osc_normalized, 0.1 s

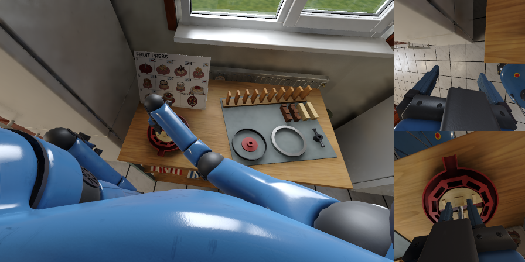R 440 220 94, -1 1 -100, 10 99 1, 36. L 287 512 167, 23 33 -92, -21 -90 -38, 94. Base. Camera 95 9 785, 47 6 -88, 12 -99 0

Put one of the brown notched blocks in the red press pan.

[0.018, -0.005, 0.129, 0.057, -0.028, -0.085, -0.06, 0.000, 0.000, 0.000, 0.000, 0.000, 0.000, -1.00, 0.000, 0.000, 0.000]
